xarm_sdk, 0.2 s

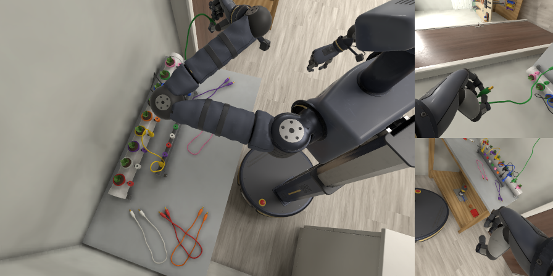R 308 -279 139, 0 0 -100, 34 94 0, 12, tips 18 28 107, 18 66 108, 6 44 74, -10 41 66, -21 39 60. L 511 184 527, 57 59 -57, -72 69 0, 1, tips 18 -35 105, 19 -57 107, 7 -45 63, -10 -43 56, -22 -42 51. Base. Camera -9 483 1106, 30 -13 -94, -54 -84 -5
right.set_servo_cartesian([308.3, -279.4, 139.4, -179.9, 0.2, 159.9])
right.set_gripper_position(102)
right.move_thumb(17.8, 28.1, 106.7)
right.move_index(17.9, 65.5, 108.2)
right.move_middle(5.9, 43.8, 74.3)
right.move_ring(-9.8, 40.7, 66.0)
right.move_little(-21.4, 38.7, 59.6)
left.set_servo_cartesian([511.5, 183.7, 527.3, -179.7, 55.1, -133.5])
left.set_gripper_position(6)
left.move_thumb(18.0, -35.2, 105.5)
left.move_index(18.5, -56.9, 107.3)
left.move_middle(6.6, -44.9, 62.7)
left.move_ring(-10.0, -43.5, 55.5)
left.move_little(-22.0, -42.2, 50.5)
base.move(0.0, 0.0, 0.0)

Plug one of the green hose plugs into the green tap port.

right.set_servo_cartesian([308.2, -279.4, 139.4, -179.9, 0.2, 159.9])
right.set_gripper_position(101)
right.move_thumb(17.8, 27.9, 106.7)
right.move_index(17.9, 65.6, 108.1)
right.move_middle(5.8, 43.8, 74.5)
right.move_ring(-9.9, 40.8, 65.5)
right.move_little(-21.2, 38.7, 59.6)
left.set_servo_cartesian([511.1, 183.9, 527.6, -179.7, 55.1, -133.5])
left.set_gripper_position(0)
left.move_thumb(19.9, -50.4, 98.1)
left.move_index(22.5, -40.1, 95.6)
left.move_ring(-10.3, -42.9, 55.8)
left.move_little(-21.6, -42.2, 50.5)
